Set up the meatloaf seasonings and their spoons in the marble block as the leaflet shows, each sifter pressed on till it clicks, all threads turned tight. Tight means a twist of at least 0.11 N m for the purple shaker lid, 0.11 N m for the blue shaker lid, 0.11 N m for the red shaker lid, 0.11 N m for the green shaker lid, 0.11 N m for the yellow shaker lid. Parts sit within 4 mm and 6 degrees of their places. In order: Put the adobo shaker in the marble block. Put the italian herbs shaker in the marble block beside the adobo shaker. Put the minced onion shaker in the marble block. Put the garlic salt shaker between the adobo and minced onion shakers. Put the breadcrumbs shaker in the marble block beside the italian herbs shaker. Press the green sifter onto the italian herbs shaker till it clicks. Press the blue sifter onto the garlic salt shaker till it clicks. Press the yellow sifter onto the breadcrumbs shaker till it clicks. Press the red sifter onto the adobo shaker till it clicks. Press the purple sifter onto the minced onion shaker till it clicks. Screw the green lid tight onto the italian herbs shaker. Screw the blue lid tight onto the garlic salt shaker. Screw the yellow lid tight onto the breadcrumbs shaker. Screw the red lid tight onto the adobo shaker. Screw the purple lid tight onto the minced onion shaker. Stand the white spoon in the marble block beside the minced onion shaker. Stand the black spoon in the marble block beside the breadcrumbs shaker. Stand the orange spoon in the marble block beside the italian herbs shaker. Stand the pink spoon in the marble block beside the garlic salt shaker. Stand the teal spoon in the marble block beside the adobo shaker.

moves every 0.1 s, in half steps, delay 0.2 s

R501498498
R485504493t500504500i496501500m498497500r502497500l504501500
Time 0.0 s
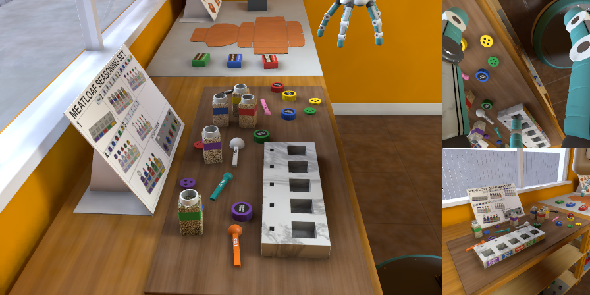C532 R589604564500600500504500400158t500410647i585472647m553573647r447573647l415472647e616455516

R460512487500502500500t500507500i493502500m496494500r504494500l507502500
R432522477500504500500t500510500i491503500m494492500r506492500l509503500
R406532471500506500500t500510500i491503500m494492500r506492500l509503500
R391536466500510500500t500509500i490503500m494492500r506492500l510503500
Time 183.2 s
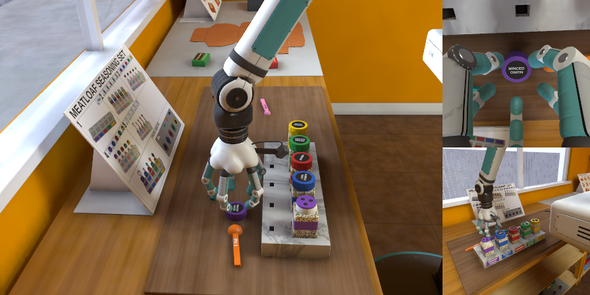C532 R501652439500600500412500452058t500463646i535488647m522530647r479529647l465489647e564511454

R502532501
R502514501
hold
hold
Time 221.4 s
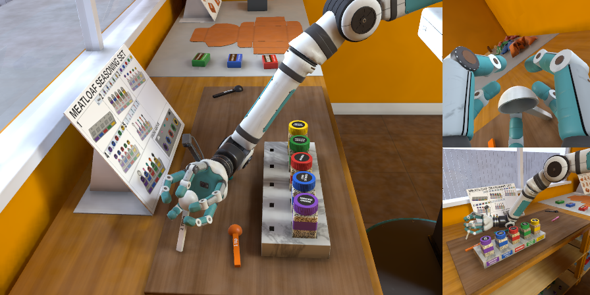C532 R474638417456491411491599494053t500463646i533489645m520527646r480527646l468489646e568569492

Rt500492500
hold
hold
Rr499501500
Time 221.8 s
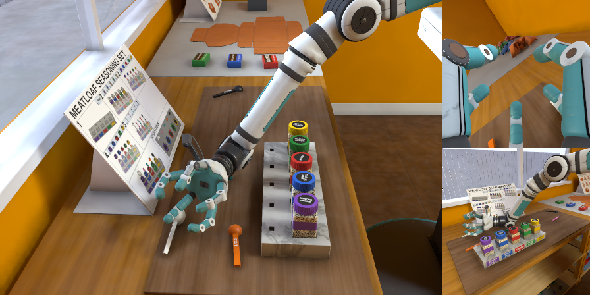C532 R474638417456490411491599494081t500450647i546485647m529539647r472539647l454485647e568569492

Ri501500500l499500500
Rm501502500
R503496503
R506494508
R508494515
R509492518
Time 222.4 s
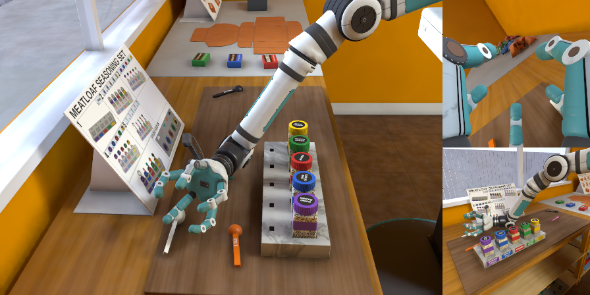C532 R474638417456491411491599494084t500450646i547485647m530541647r471540647l453484647e568568493

R509492518
R509492516
R509492516m500499500
R509490516
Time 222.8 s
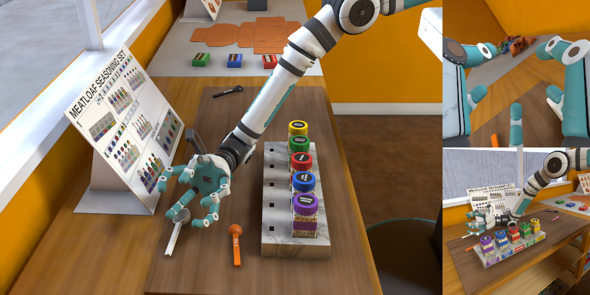C532 R476637421456491411491599494085t500450646i547485647m530541647r471540647l453484647e567565494

R509492518
R509492518
R509492516
R509492516
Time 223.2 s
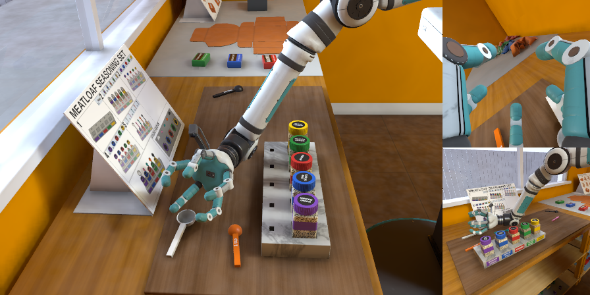C532 R478636424456491411491599494084t500450646i547485647m530541647r471540647l453484647e566561495

R509492518
R509492518
R509492516
R509494516
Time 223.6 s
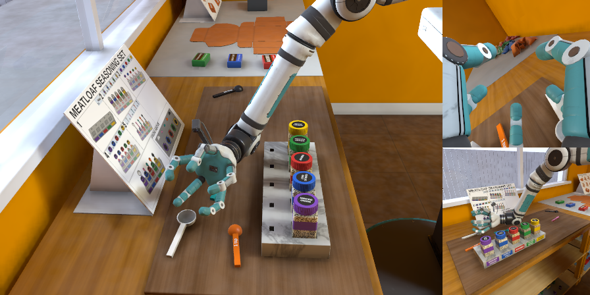C532 R479634427456490411491599494084t500450646i547485647m530541647r471540647l453484647e566558497

R509494516
R507494511
hold
hold
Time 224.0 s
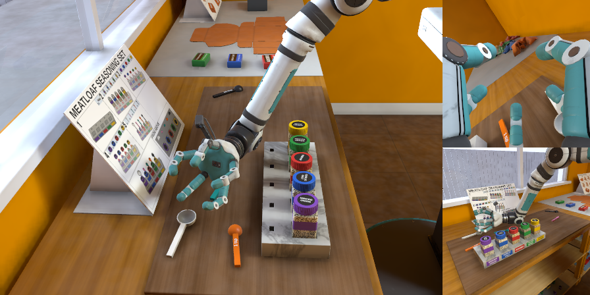C532 R481634430456491411491599494084t500450646i547485647m530541647r471540647l453484647e566556498

hold
R505494529t500503500i497501500m498497500r502497500l504501500
R509492554503498503500t500507500i493502500m495494500r504494500l507502500
R507492553517488518500t500510500i490503500m494492500r506492500l510503500
R506492538532478536500t500511500i490503500m493491500r507491500l510504500
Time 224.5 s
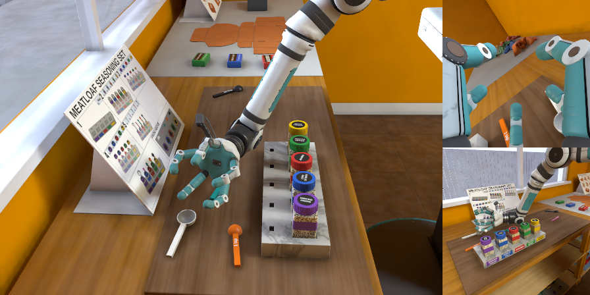C532 R481633434456491411491599494081t500451646i546485647m529539647r471539647l454485647e565554502

R504492527539472547500t500507498i490503497m494491497r507491497l510504497
R502492520538470549500t500500501i499500500m499499500r501499500l501501500
R501494517538468549500t500501500i499500500m499499500r501499500l501500500
R501492517538466549500t500507499i491503498m494492498r506492498l509503498
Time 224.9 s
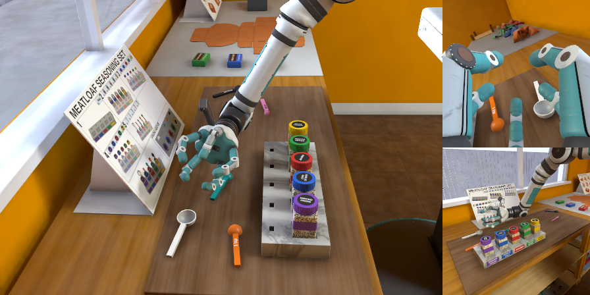C532 R483633441473503404463592514057t500463646i534489645m522529646r479529646l466489646e564551509

R501492517538466551500t500518493i477508490m485480490r515480490l523507490
R501492515536466550500t500499500i501500500m500501500r500500501l500500501
R504492512537464548500t500494502i508497503m505508503r494508503l491497503
R503492511537462546500t500491504i513496506
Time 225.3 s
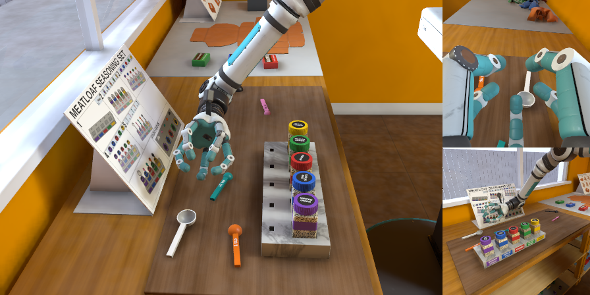C532 R483633445492525404428565523031t500473643i522493641m513518641r487518641l478493641e564548511

R503492511535462546500
R503492511533460545500
R503492511534458543500
R504494512535456541500
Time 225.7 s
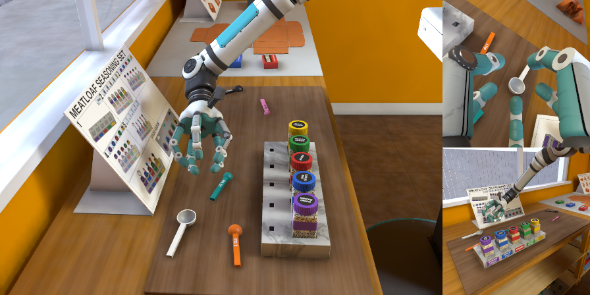C532 R483632448505550414405529512056t500464647i534489647m521529646r479529646l466489646e565543509

R505494510535454541500
R503492509535454539500
R503492509534452537500
R504494512535450535500
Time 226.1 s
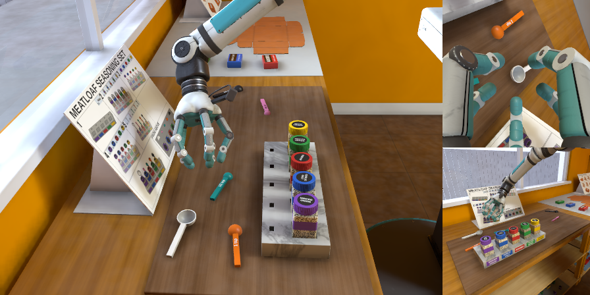C532 R484632450511573433402498481056t500464647i534489647m521530646r479529646l465489646e566537504

R506496513533448532500
R507496511534446530500
R507496511535446529500
R506496513535446527500
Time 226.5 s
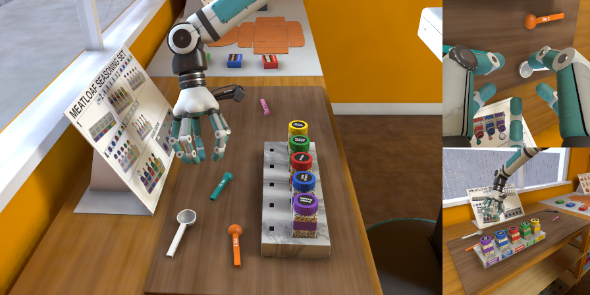C532 R484632453511591459419484443056t500464647i534489647m521530646r479529646l465489646e569532498

R506496513535444522500
R508500515533444520500
R508508526527456513500
R510514533518472508500
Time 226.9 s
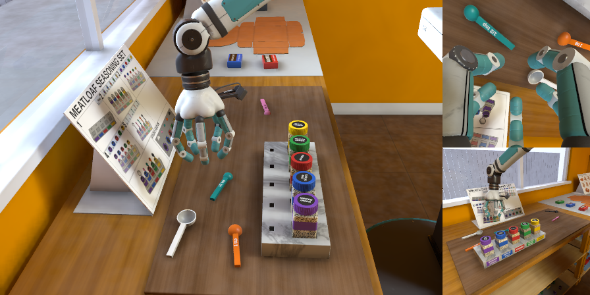C532 R485632457504599487454491412056t500464647i534489647m521530646r479529646l465489646e572528491

R507510523509486503500
R503500509504496501500
hold
hold
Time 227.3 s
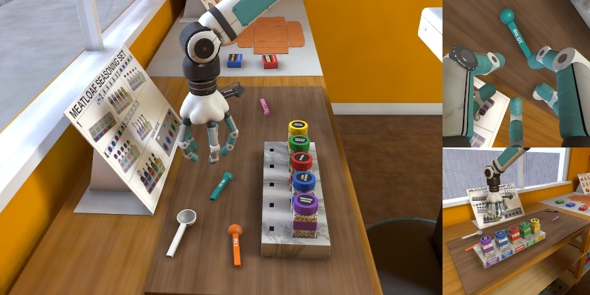C532 R486634462500600500471500404056t500464647i534489647m521530646r479529646l465489646e573526491

B500501500
B503509500
B507523500
B511537500
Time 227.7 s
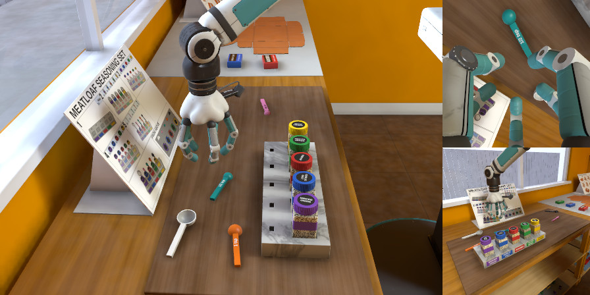C532 R486634462500600500471500404056t500464647i534489647m521530646r479529646l465489646e572526489

B514546501
B516550501
B515547501
B511537501
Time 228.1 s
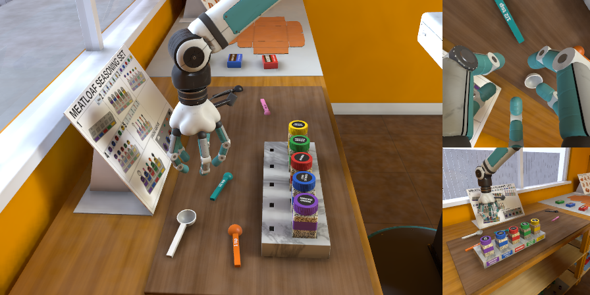C532 R479635445500600500471500404056t500464647i534489647m521530646r479529646l465489646e565527471

B507523500
hold
hold
hold
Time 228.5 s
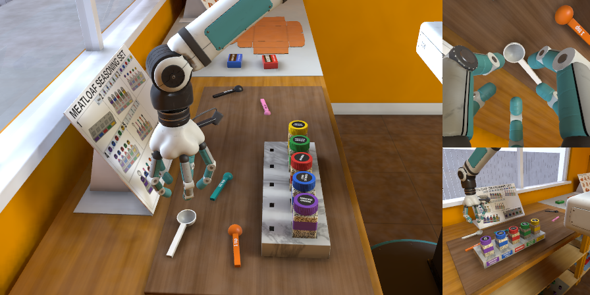C532 R473634431500600500471500404056t500464647i534489647m521530646r479529646l465489646e560525460

hold
R502502494
hold
hold
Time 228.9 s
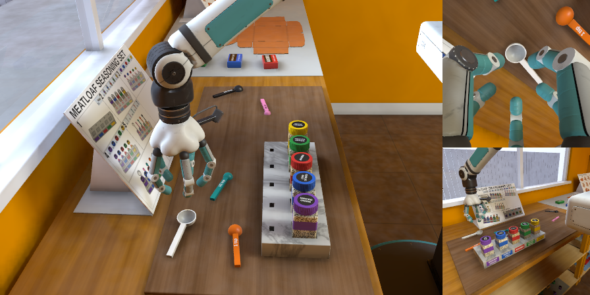C532 R474634432500600500471500404056t500464647i534489647m521530646r479529646l465489646e560526460

hold
R503520503
R503544503
R503556505
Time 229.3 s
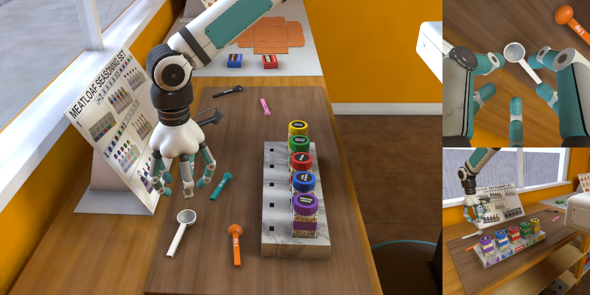C532 R474635431500600500471500404056t500464647i534489647m521530646r479529646l465489646e560527460

R503556505499498502500
R504558506
R503556505
R501548503
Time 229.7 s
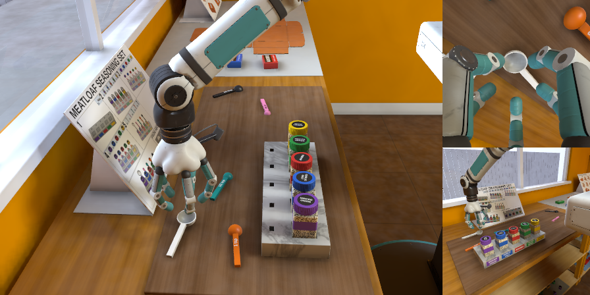C532 R474648432500600500472500404056t500464647i534489647m521530646r479529646l465489646e558535460

R503538503
R503520503
hold
hold
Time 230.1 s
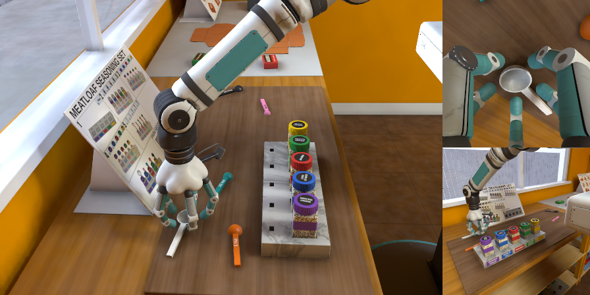C532 R474658432500600500472500404056t500464647i534489647m521530646r479529646l465489646e557541460

Rt500502500i498500500m500499501r501499501l501500501
Rt500505500i494502500m498496500r503496500l504501500
Rt500509500i491503500m496493500r505494500l507502500
Rt500510500i490503500m494491500r506492500l510503500
Rt500505500i494502500m497496500r503496500l506502500
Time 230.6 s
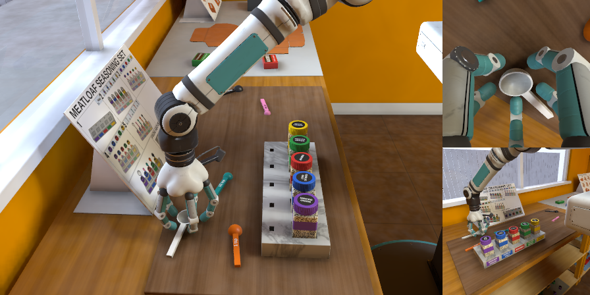C532 R474658432500600500472500404051t500467647i531490647m520528647r480527647l467489647e557541460

Rt500504500i496501500m497496500r503496500l505502500
Rt500502499i497501499m498498499r501498499l502501499
Rt500505498i493502497m496494497r504494497l506502497
Rt500508496i489503495m493491495r507491495l509503495
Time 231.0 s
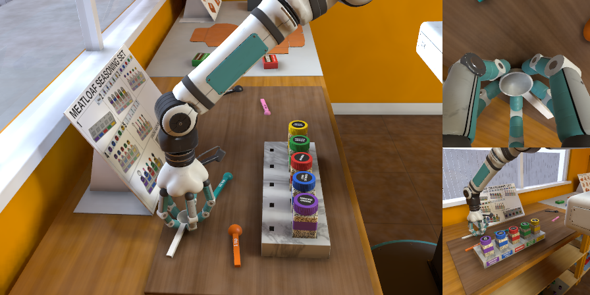C532 R474658432500600500472500404037t500475647i524492647m516522647r484522647l475492647e557541460

Rt500508496i489504494m493490494r507490494l510503495
R502496501m494491495
R502490501r506491496
R504478501i491503496
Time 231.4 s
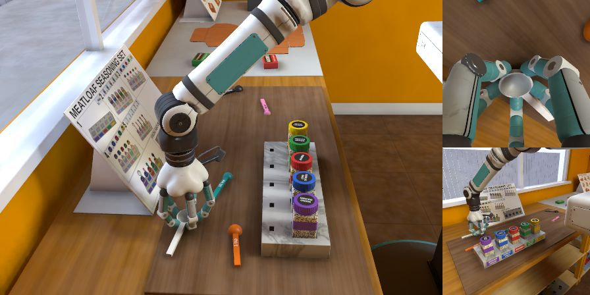C532 R474658432500600500472500404032t500476646i521493646m514520645r486520646l477493645e557541460

R513460498500504500500
R527442494500508500500
R554434489497522501500
R580434482496538501500
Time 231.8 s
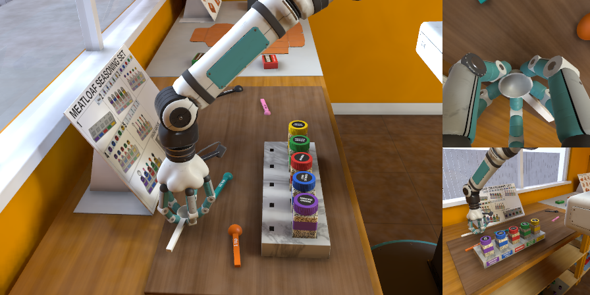C532 R475652432500600500470500405032t500476646i521493646m514519645r486520646l477492645e559533459

R603436477496552501500
R618442474495562503500
R627448473495570503500t500508497m495492497
R628450471495574503500
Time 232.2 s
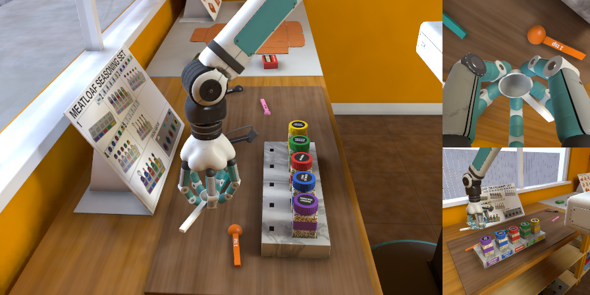C532 R494639427497600497442496419032t500476646i521493646m514519645r486520646l477492645e571507458

R623452472497572503500
R616456474497568503500
R614462475497564503500
R616470474499558504500
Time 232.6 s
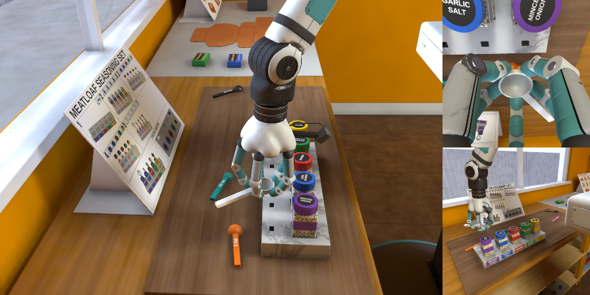C532 R521628420492600497408491461032t500476646i521493646m514519646r486520646l477493645e589489456

R605488476499550502500
R575516483499540502500r505491495
R543532491499526502500
R518520498
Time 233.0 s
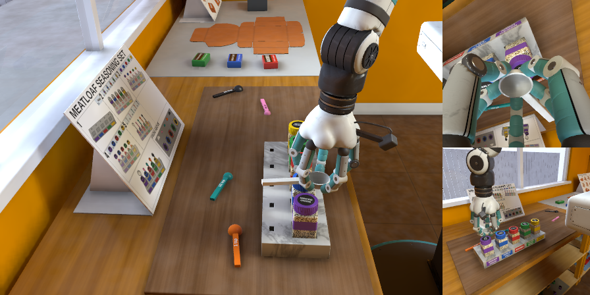C532 R544624415488599500401488501032t500476646i521493646m514519646r486520646l477493645e601482454

R504504501
hold
hold
R502508501504500493500
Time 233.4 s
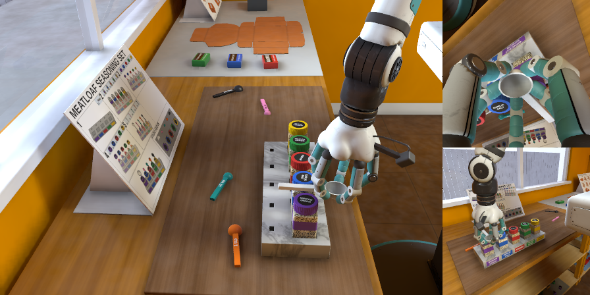C532 R548628414487599501401487509032t500476646i521493646m514519646r486520646l477493645e601483453

R500520500506502489500
R500524500505502491500t500508496m496492496r504491496l508502497
R499522502
R501512503
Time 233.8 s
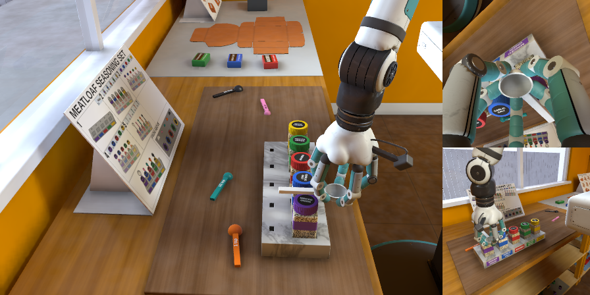C532 R548631414492600504401492509032t500476646i521493646m514519646r486520646l477492645e597487450

hold
hold
Rt500506498i494502497m497494497r503493497l506502498
Rt500502499i498501499m499498499r501498499l502501499
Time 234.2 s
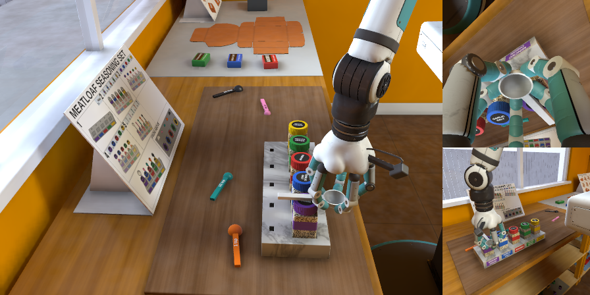C532 R547634414493600505401493509031t500477646i521493646m514519646r486519646l477492645e596488449

Rt500499500i501500500m500501500r500501500l499500500
hold
Rt500499500m501500500r499500500l499500500
Ri501500500m501500500r499500500
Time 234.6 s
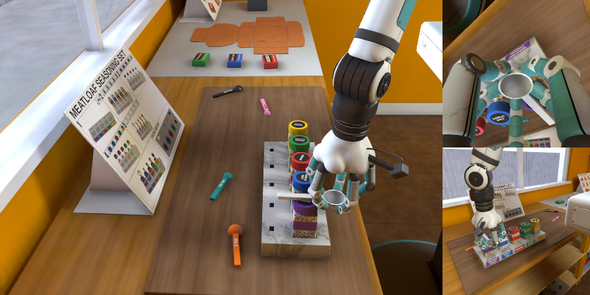C532 R547634414493600504401493509034t500475646i522493646m514521646r485521646l476492646e596488449

Rt500497500i503499500m502502500r498502500l497499500
Rt500493500i508497500m504506500r496506500l493498500
Rt500491500i510497500m505507500r495507500l491497500
Rl493498501
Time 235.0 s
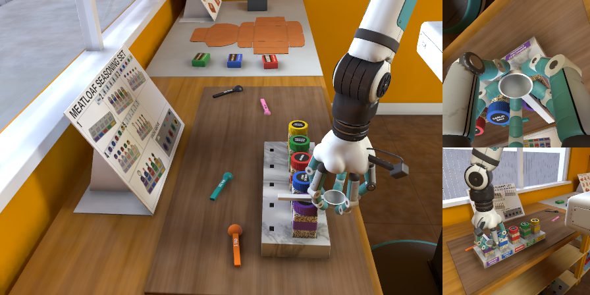C532 R547634414493600504401493509040t500472646i525492646m516522646r483523646l473491646e596488449

Ri505498501m503504501
hold
R503496503497500501500t500499500
R503492503484506505500
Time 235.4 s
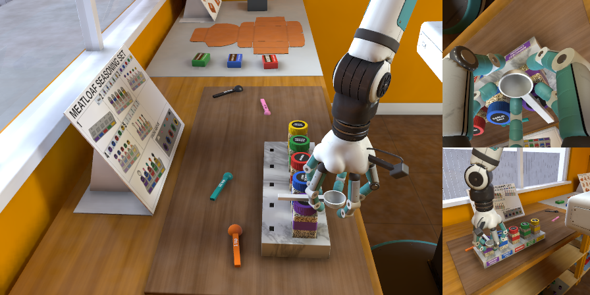C532 R547634414493600504401493509054t500465646i533489647m520528647r479528646l467489646e596488449

R505486504471512511500
R506488506472512514500
R504494506478510514500
R503498503481508513500
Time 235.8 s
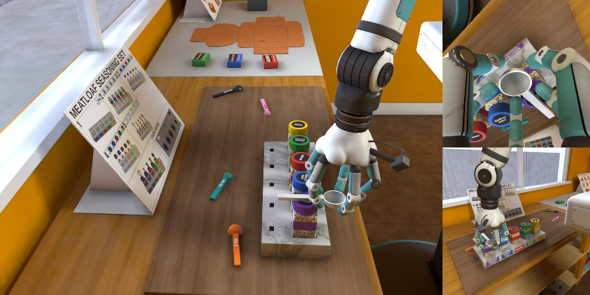C532 R548632414486598489402488517055t500464646i533489647m521529647r479528646l467489646e599484454

R503498503482508515500
R504498506483510530500
R509502505483512545500
R510502501492508548500
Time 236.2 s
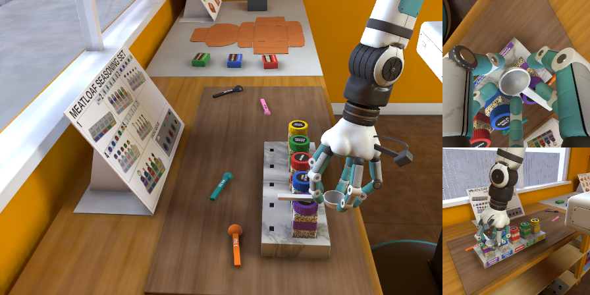C532 R548632414470593478406477526055t500464646i533489647m521529647r479528646l467489646e601482456

R506504500505506548500
R504506499512504546500
R503506499519502551500
R501506498528502556500
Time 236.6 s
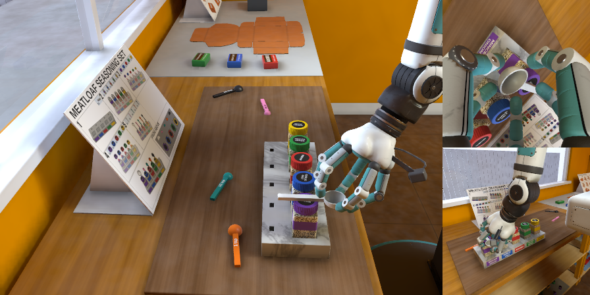C532 R548632414439577481422445530055t500464646i533489647m521529647r479528646l467489646e603486445

R499508497532502555500
R496508499535504554500
R492508499535510554500
R490506499532514551500
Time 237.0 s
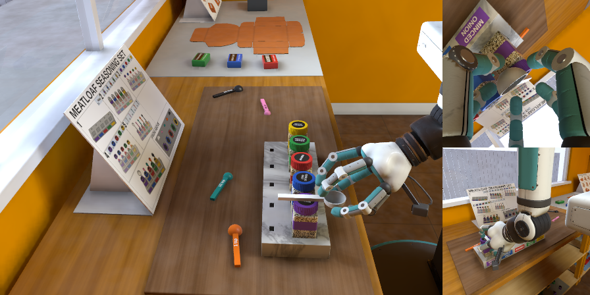C532 R546633414413549497451414514055t500464646i533489647m521529647r479528646l467489646e606501425

R494504500519510532500
hold
hold
R495500503497500501500
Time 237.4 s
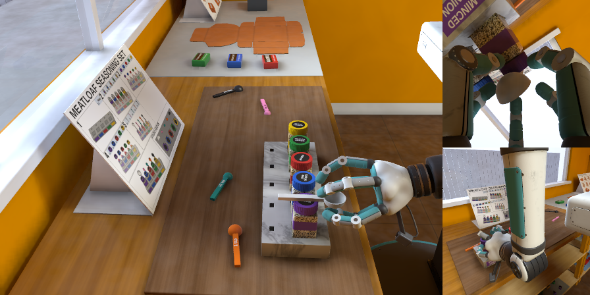C532 R544633414404526509474404502055t500464646i533489647m521529647r479528646l467489646e607515414

R493500502497502503500
R496500501
hold
hold
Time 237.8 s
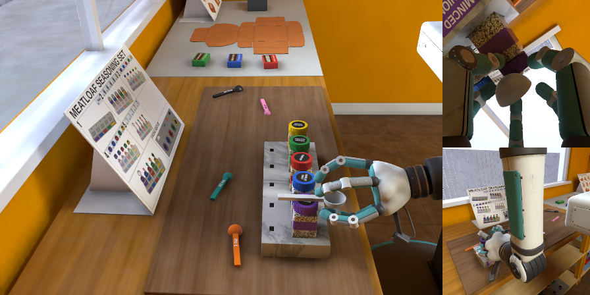C532 R543634414404525510475403504055t500464646i533489647m521529647r479528646l467489646e606516414

Rt500504502i496502500m498497501r502497501l504501500
hold
Rt500504502l504501500
Rt500505501m498497501r502497501
Rt500505501m498497501r502497501
